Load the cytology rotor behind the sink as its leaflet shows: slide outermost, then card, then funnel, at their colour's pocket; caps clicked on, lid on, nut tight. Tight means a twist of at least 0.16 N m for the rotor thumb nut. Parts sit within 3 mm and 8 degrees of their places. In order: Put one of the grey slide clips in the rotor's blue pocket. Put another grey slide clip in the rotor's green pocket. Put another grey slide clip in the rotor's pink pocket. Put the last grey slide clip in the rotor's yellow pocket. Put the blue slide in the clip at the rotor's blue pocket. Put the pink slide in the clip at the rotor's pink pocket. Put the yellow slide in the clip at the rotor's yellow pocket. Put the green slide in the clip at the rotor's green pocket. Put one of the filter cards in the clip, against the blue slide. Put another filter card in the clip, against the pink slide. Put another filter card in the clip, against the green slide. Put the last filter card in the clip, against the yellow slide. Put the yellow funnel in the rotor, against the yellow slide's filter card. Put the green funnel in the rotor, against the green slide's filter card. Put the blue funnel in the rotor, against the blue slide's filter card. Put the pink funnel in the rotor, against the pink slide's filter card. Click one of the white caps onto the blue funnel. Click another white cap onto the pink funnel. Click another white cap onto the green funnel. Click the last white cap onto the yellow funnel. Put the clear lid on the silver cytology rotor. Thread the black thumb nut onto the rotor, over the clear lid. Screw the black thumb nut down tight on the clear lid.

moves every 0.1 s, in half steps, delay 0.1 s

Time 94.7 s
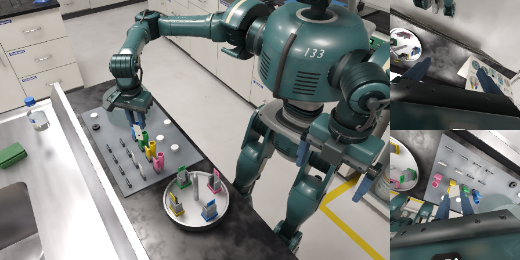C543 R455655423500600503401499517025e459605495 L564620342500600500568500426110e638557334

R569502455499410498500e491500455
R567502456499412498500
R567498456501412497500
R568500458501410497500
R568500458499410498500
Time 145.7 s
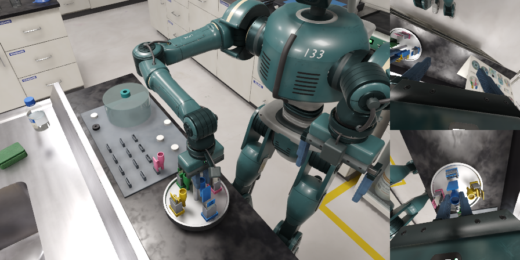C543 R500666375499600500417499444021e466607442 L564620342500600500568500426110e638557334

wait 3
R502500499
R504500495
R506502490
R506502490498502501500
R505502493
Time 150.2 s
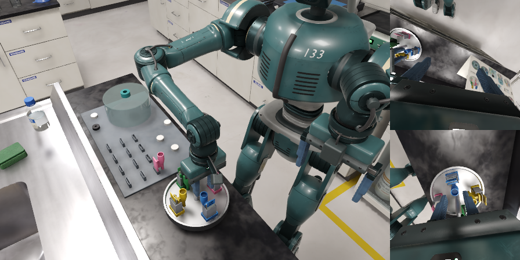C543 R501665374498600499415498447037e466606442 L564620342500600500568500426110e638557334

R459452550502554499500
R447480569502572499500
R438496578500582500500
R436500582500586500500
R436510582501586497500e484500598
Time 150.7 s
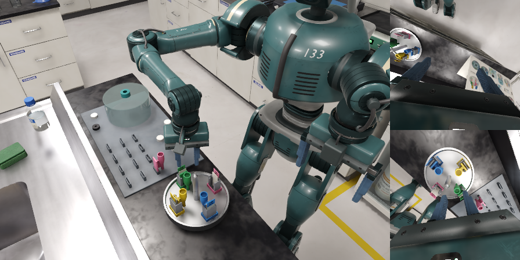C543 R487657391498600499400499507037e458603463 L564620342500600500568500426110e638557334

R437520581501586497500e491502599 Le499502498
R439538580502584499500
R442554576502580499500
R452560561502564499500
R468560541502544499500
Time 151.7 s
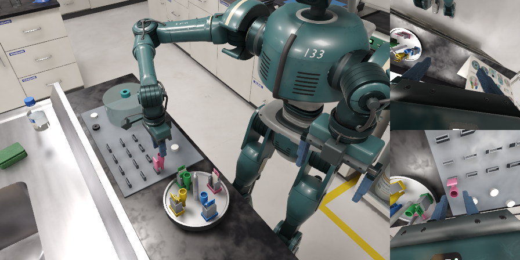C543 R467676417500600500447500585037e459610491 L564620342500600500568500426110e638558334

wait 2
R501506497
R500516496
R500526496
R499528498
R500522500
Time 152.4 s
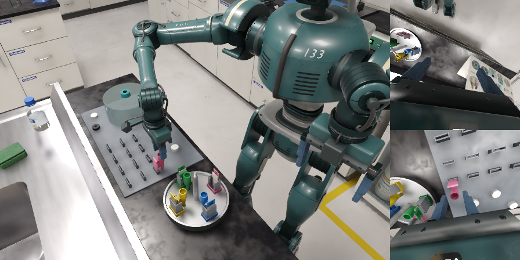C543 R467680416500600500447500585037e459612490 L564620342500600500568500426110e638558334

R500516500
R500508500
hold
hold
R500500500500500500463
hold
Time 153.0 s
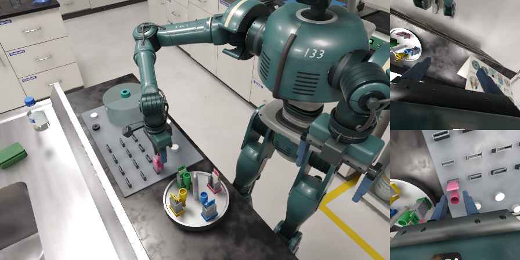C543 R467682417500600500447500585037e459613489 L564620342500600500568500426110e638558334

hold
hold
hold
hold
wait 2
R500478500
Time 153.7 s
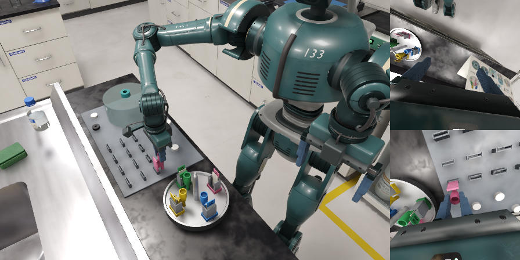C543 R467683416500600500447500585021e459613489 L564620342500600500568500426110e638558334

R500452500500498500500
R503432496500488500500
R510422492502476499500e495464491
R519414485500452500500
R526410476500430500500
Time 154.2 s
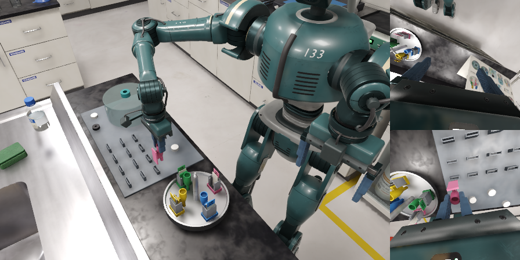C543 R468666415500600500436500577021e458605489 L564620342500600500568500426110e638558334

R530410472500418500500
R534416470500412500500
R535440472500408500500
R535466472500408500500
R535486472500408500500e500492459
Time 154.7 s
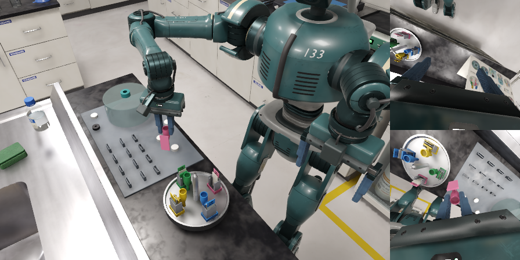C543 R477645407499600499400499505021e457598478 L564620342500600500568500426110e638558334

R535498469500410500500e502490458
R535502469499408498500
R534500470500408500500
R535498472500410500500
R535500472500410500500
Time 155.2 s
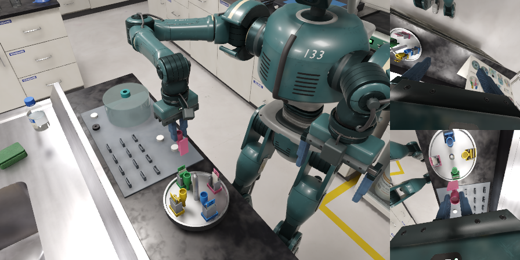C543 R487644399499600500432499427021e458598466 L564620342500600500568500426110e638558334

R534500470500408500500
R535502469500408500500
R536502471500408500500
R535504472500410500500
R531516474500418500500e513502461
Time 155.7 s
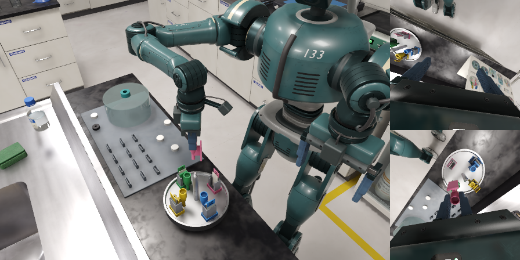C543 R497645391499600499513500401021e461599454 L564620342500600500568500426110e638558334

R527532478500430500500
R517550486500454500500
R508566493500476500500
R503568496
R502564499
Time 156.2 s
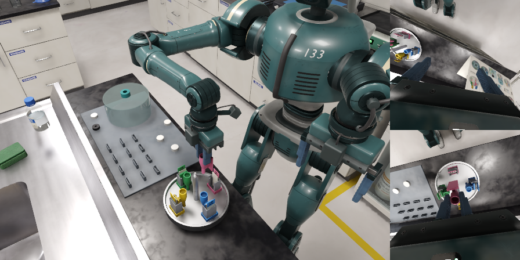C543 R502658387499600500556501417021e462605450 L564620342500600500568500426110e638558334

R500544500
R500524500
hold
hold
R500500500
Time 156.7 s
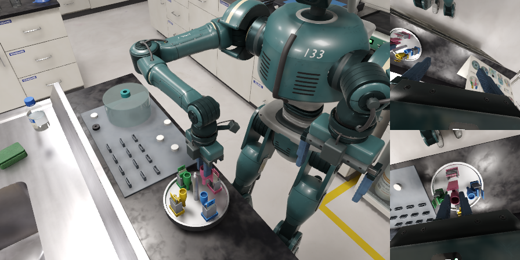C543 R502666387498600500556500417021e463609450 L564620342500600500568500426110e638558334

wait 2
R503500501
R506500503
R510500506
R510502506499498498500
R510502506
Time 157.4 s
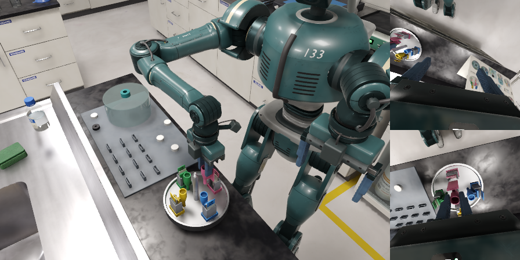C543 R504666387499600499556500417021e463609450 L564620342500600500568500426110e638558334

R507502505
R504506503
R501508502
R500506500
R500506500
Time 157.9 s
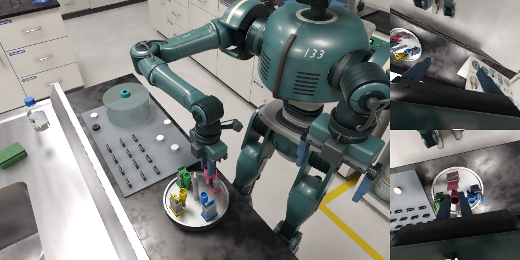C543 R505667388499600499556500417021e463610450 L564620342500600500568500426110e638558334

R500508500
R499510498
R499510498
R500510500
R500510500
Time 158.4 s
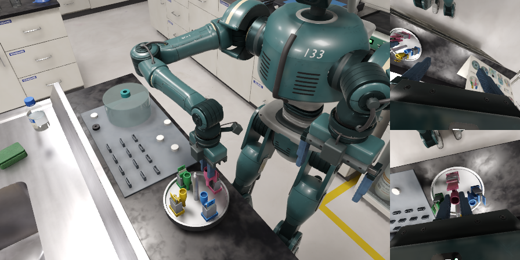C543 R505670388499600499556500417021e463611450 L564620342500600500568500426110e638558334

R500512500
R500512500
R500510500
R500510500
R500512500
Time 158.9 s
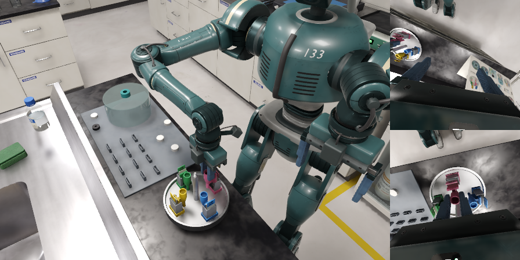C543 R505673388499600499556500417021e463613450 L564620342500600500568500426110e638558334

R500512500
R500510500
R500510500
R500512500
R500512500
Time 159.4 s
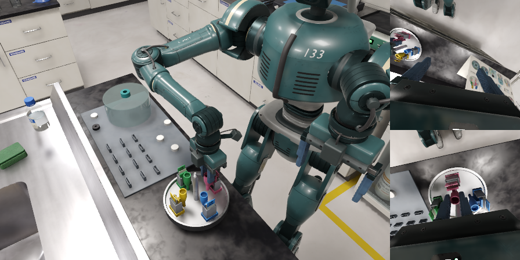C543 R505676388499600499556500417021e463615450 L564620342500600500568500426110e638558334

R500510500
R500510500
R500508500
R500506500
hold
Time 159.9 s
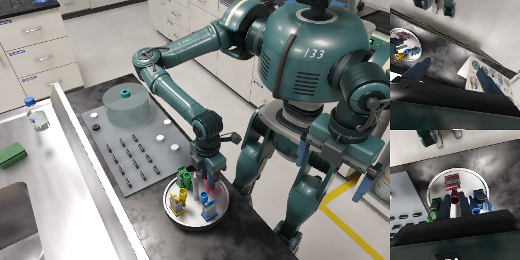C543 R505679388499600499556500417021e463616450 L564620342500600500568500426110e638558334

hold
R500500500500500500515
R500500500500500500510
hold
hold
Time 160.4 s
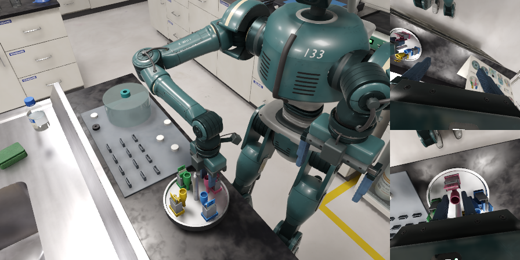C543 R505679388499600499556500417031e464616450 L564620342500600500568500426110e638558334

R500498500
R500482500
R498462501500502500510
R494458510500504500500
R490464524500506500500
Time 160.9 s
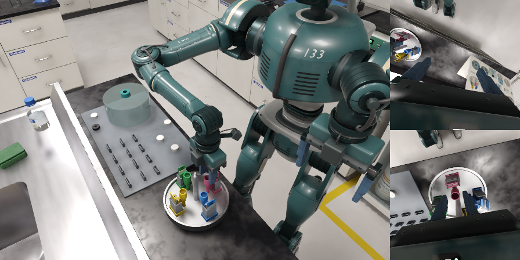C543 R504673389499600499555500417041e463613451 L564620342500600500568500426110e638558334

R478478551502514499500
R466494578502522499500
R454500599500528500500
R445500606500530500500
R429500599502532499500
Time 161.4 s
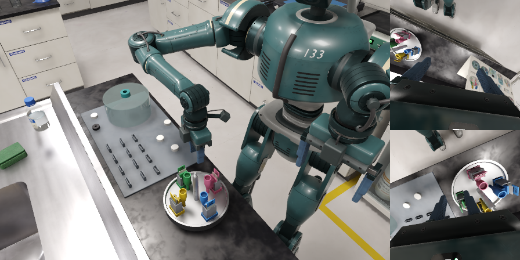C543 R494670411499600499536499407041e458610477 L564620342500600500568500426110e638558334

R414500589502532499500
R411500591502532499500e523476627
R418502596500532500500
R428502602500534500500
R438504607503532501500
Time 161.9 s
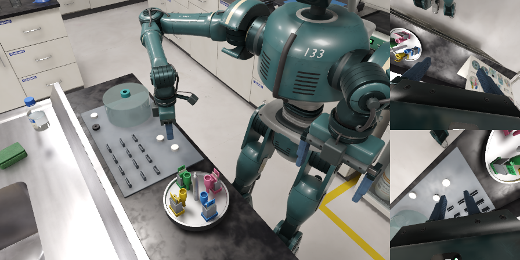C543 R471670438500600499505499400041e465606512 L564620342500600500568500426110e638557334

R446518612503532501500
R456534614500532500500
R480550612500532500500
R505562607502530499500
R521562580503522501500
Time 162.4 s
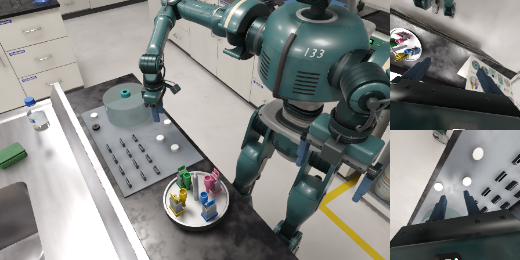C543 R463681469501600500475500403041e484600536 L564620342500600500568500426110e638557334

R528556546501514502500
R521540521500508500500
R508522507
R503510501
hold
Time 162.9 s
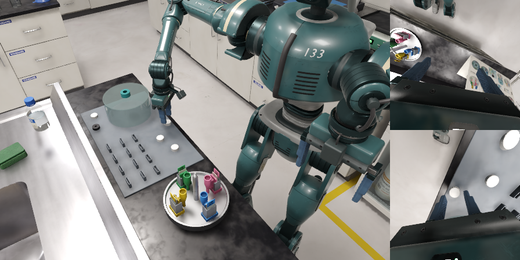C543 R467690475500600500469500405041e486599538 L564620342500600500568500426110e638557334

hold
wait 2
R499506498501500502500
R502512499499500503500
R502520499
R502522499
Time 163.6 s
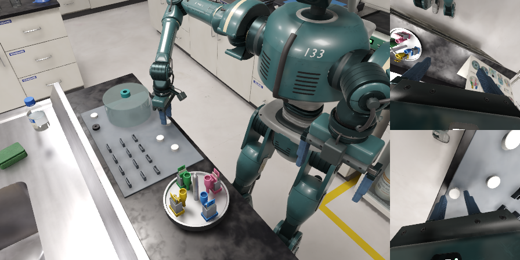C543 R468692475499600500469500405041e485600537 L564620342500600500568500426110e638557334

R500518500
R500512500
R500506500
hold
hold
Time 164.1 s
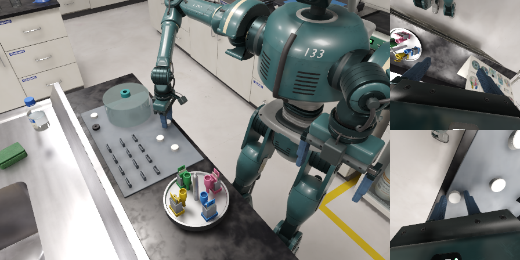C543 R468696475499600500469500405041e484601536 L564620342500600500568500426110e638557334

R500500500500500500460
hold
hold
hold
hold
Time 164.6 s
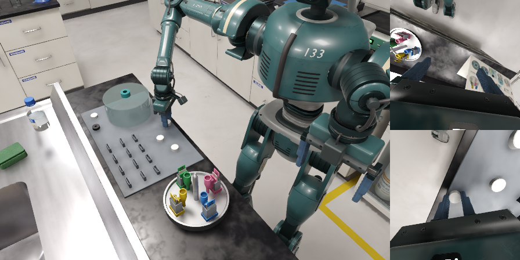C543 R468696475499600500469500405027e484601536 L564620342500600500568500426110e638557334

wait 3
R494484494500502500500
R487462484
R476440461500506500500
R472424433500510500500
R489418406502514499500
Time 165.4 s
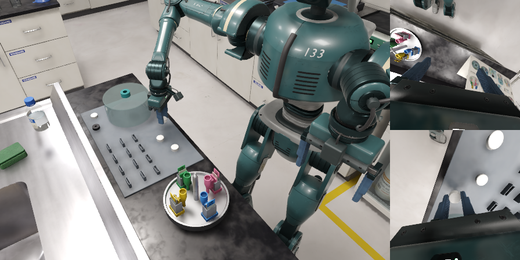C543 R463683466499600499464499407027e481601534 L564620342500600500568500426110e638557334

R510418387502516499500
R532416381501516502500e428508412
R547418382500516500500
R558428390500518500500
R570442395500518500500
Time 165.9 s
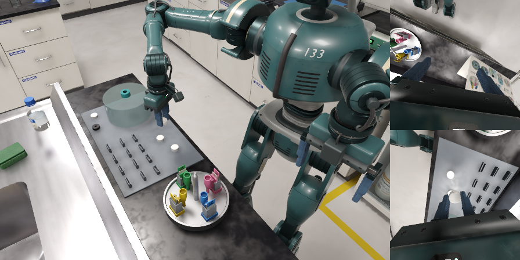C543 R473661435499600500450500414027e463603509 L564620342500600500568500426110e638557334

R574466399500516500500
R574490399499518498500e472498367
R563500392497518499500
R549500383498518501500
R541500381498518501500
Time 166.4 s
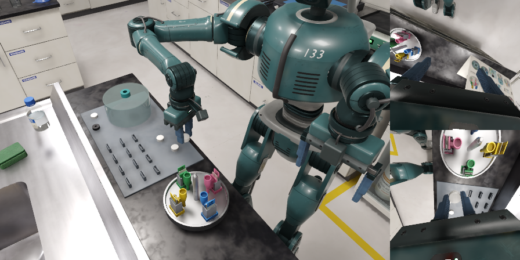C543 R491656405499600500436499423027e457603471 L564620342500600500568500426110e638558334

R540502379497516499500
R537506386497516499500
R533514395497516499500
R524532420497510499500
R516550450498506501500
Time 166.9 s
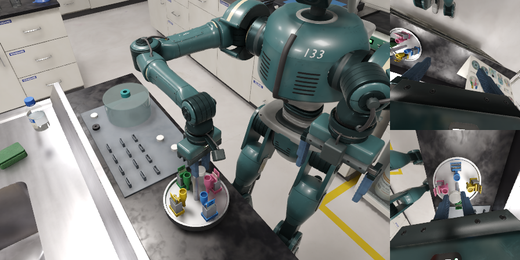C543 R501660376499600500426500433027e466606442 L564620342500600500568500426110e638558334

R505560476498504501500
R501558493
R497540499
R500522500
hold
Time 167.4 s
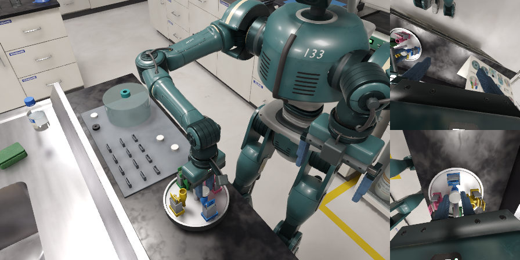C543 R502672373499600499425499434027e468612439 L564620342500600500568500426110e638558334

hold
R498500501
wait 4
R497502504
R497506504502500499500
R499510503
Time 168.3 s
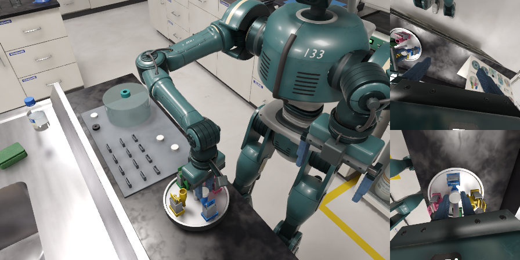C543 R501673373499600500425499434027e468612440 L564620342500600500568500426110e638558334

R500510500
R500508500
R500508500
R500508500
R500508500
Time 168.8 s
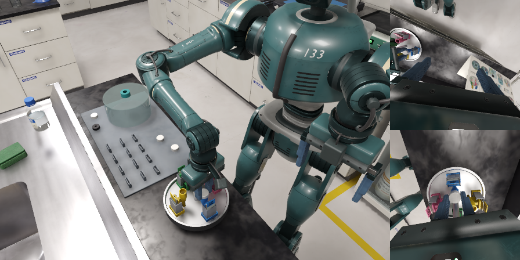C543 R501675373499600500425500434027e468614440 L564620342500600500568500426110e638558334

R500508500
R500508500
R500506500
hold
hold
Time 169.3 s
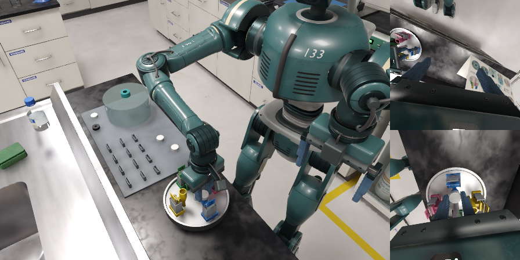C543 R501676373499600500425499434027e468614440 L564620342500600500568500426110e638558334

R500500500
hold
hold
hold
R500500500500500500515
R500500500500500500510
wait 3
R500486500
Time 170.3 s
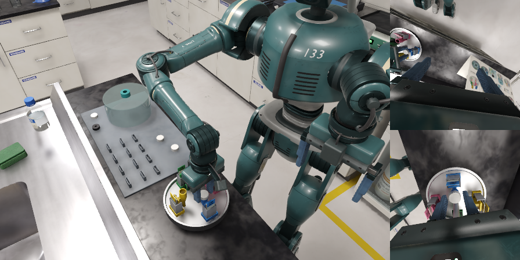C543 R501677373499600500425499434037e468614440 L564620342500600500568500426110e638558334

R498468501500500500504
R497442506
R494426517
R483430544500504500500
R472446573500506500500
